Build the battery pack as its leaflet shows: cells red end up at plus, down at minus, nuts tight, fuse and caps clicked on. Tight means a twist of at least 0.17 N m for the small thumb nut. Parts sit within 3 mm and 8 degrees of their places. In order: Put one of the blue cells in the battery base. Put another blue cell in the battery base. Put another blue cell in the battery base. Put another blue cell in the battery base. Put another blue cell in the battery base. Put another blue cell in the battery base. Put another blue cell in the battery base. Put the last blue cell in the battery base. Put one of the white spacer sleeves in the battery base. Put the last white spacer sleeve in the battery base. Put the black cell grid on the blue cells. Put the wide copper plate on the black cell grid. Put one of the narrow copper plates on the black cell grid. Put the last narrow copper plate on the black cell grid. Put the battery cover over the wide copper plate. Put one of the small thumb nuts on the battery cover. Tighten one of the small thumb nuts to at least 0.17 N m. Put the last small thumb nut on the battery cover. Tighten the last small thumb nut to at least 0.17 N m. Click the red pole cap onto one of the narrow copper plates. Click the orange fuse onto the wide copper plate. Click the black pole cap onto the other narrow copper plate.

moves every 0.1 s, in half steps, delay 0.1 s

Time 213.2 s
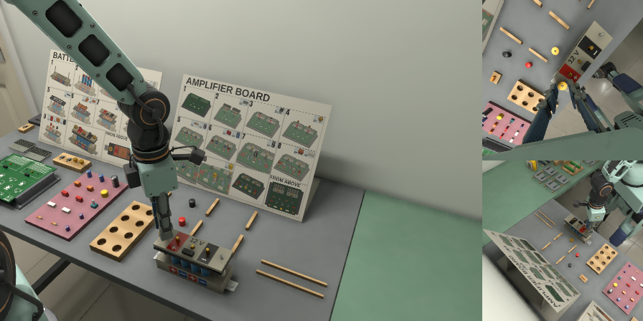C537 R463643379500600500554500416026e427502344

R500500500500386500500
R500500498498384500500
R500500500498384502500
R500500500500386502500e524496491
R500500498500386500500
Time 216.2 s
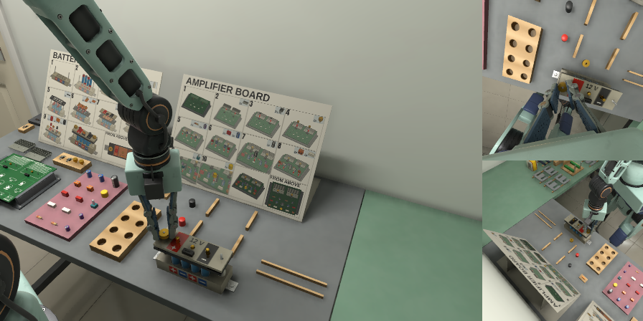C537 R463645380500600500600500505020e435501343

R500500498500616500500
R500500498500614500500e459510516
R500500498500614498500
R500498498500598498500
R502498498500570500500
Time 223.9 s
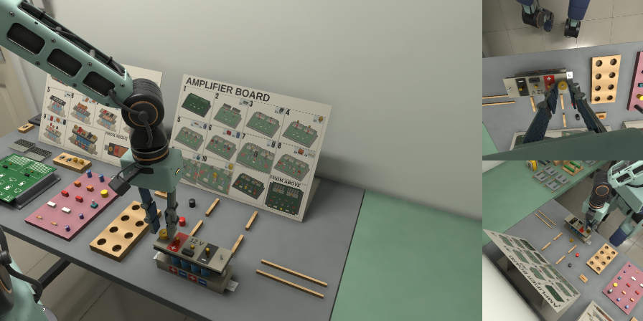C537 R463642379500600500401500516026e401515355

R500500500500388502500
R500500500500388502500e543472482
R500500500500390500500
R500500500500388500500
R500498500500388500500
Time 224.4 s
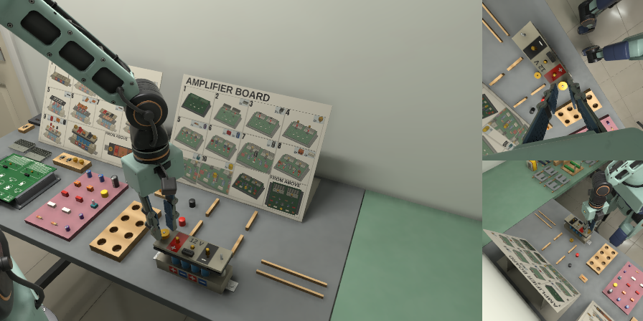C537 R463643379500600500437500422026e412508350

R500498500498388500500
R500500498498388500500e533486486
R500500500500388502500
R500500500500388502500
R500500500500390500500
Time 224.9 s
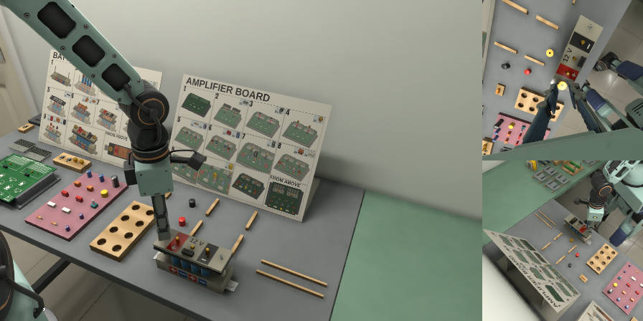C537 R463642379500600500536500407026e423503345

R500500500500388500500e527492488
R500500500500390500500
R500500500498388500500
R500500500498390500500
R500500500500390502500
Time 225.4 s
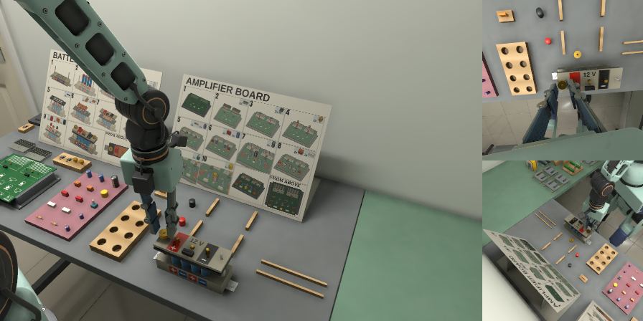C537 R463642379501600500599499486026e432500342

R500500498500388502500
R500500500500392502500e521498489
R500504502500408500500
R500510500500432500500
R500512500500460500500
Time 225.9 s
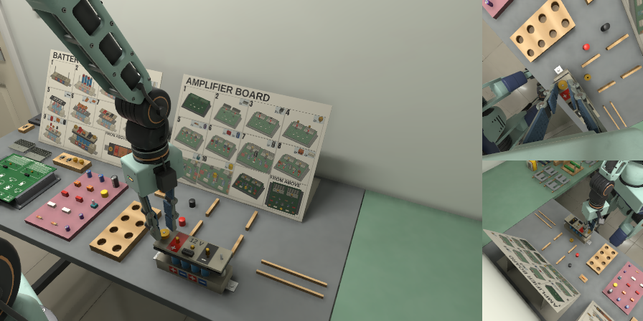C537 R464643379501600500566500575026e439499339

R500512500500486500484
R500508500
hold
hold
hold
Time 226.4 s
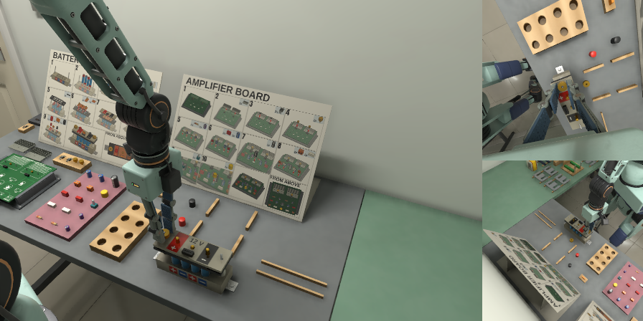C537 R464645379501600500552499585021e440500340

R498502498500516500500
R498502498500534500500
R500502498500544500500
R500502498500546500500
R500502498500546500500
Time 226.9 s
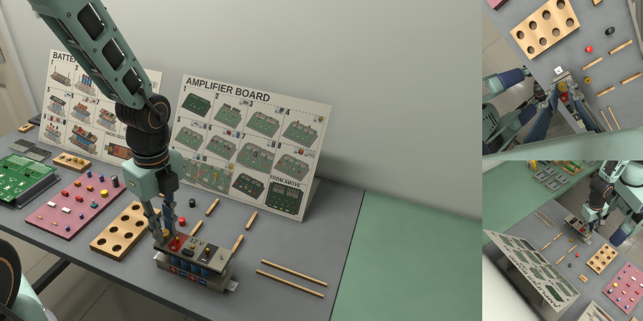C537 R464645379501600501569499573020e439500340

R500502500500546500500
R500502500498546500500
R500502500500546500500
R500502500500536500500
R500502500500524500500
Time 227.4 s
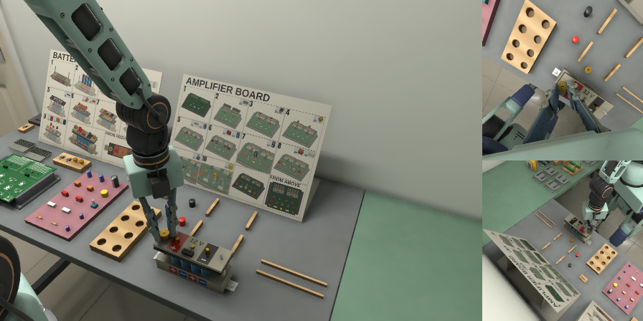C537 R464645379501600500592499539020e436501342

R500500500500518500500
R500500500500516500500
R500500500500516500500
R500500500500518500500
R500500500500518500500e490502507
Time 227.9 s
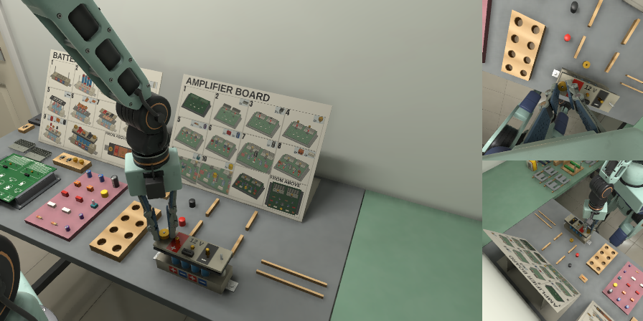C537 R463645379500600500598499522020e435501342

R500500500500496500500
R500500500500490500500
hold
hold
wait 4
R500500500500524500500
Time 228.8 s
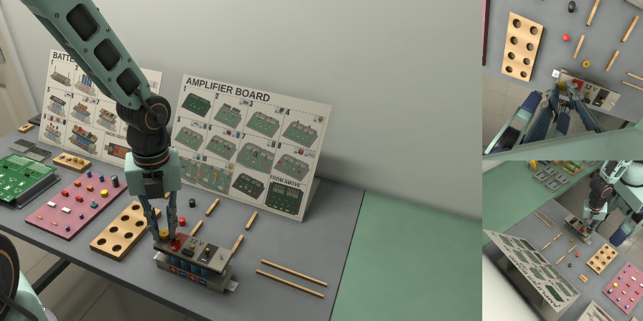C537 R463645379500600500598500520020e435501343

R500500500500542500500
R500500500500532500500
hold
hold
hold
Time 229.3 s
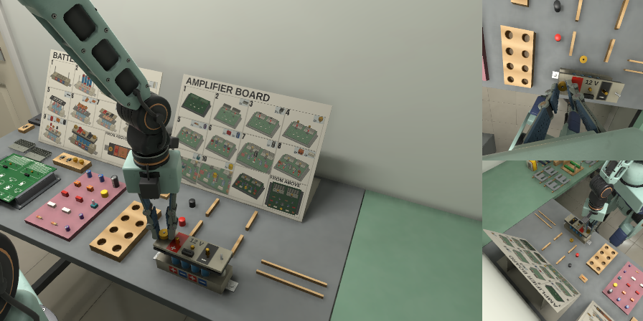C537 R463645379500600500600500501020e433501343

hold
hold
R500502500
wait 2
R500502500500524500500
R500502500500544500500
R502502500500534500500
hold
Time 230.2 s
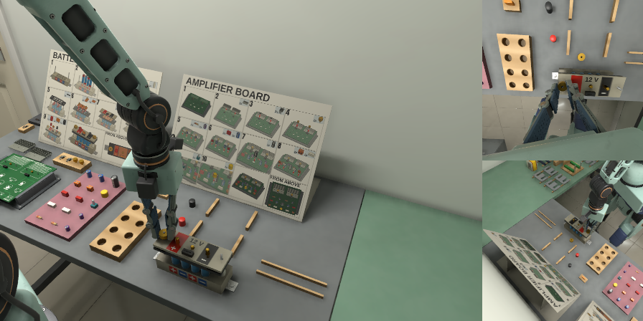C537 R463645379500600500599500485020e432501344

R502502500500506498500
hold
hold
R502502500500526500500
R502502500500544500500
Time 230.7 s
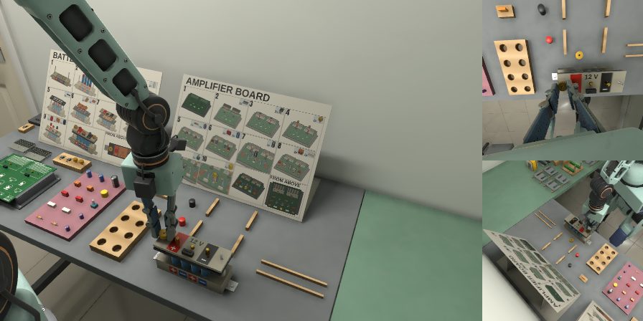C537 R463645379500600500598500479020e432502344

R502502500500534500500
hold
hold
hold
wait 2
R502500500500502498510
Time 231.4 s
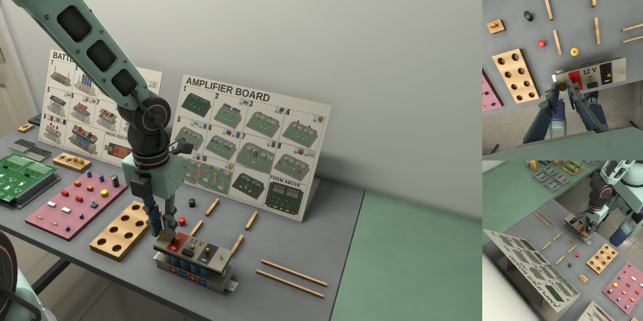C537 R463645379500600500591500459021e430502345

R502500500500502498505
hold
hold
R500498500
R500486502
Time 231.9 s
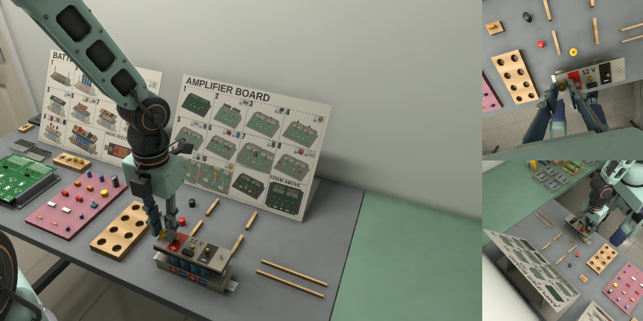C537 R464645379501600500591499459026e430502345

R504474504500498500506
R521476511500492500500
R541484520500486500500
R551492525500476502500
R554500527500466500500
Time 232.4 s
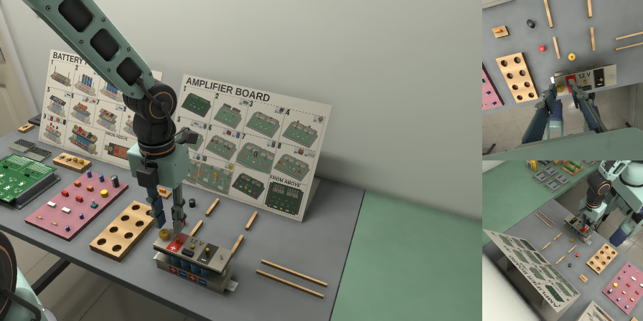C537 R468640382501600500593499464032e431501343

R549514523500462500500
R541528520500460500500
R529540514500462500500
R521548511502462500500
R514552507502466500500
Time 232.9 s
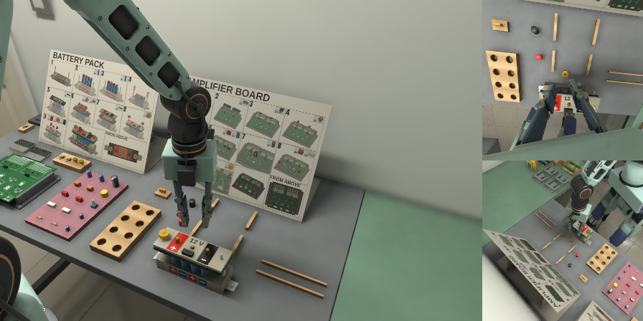C537 R480645387500600500600500498032e441506350

R508552504500470500500
R502548502500478498500
R500538500502488498500
R500520500502494500500
R502506500
